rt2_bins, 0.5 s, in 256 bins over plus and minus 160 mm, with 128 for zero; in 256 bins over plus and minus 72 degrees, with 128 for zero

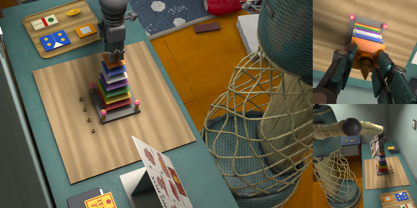R 667 -73 320, 1 1 -100, -13 99 1, 37. Camera 821 884 1478, -18 -52 -83, -97 22 7

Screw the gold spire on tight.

0 128 128 127 128 128 186 171
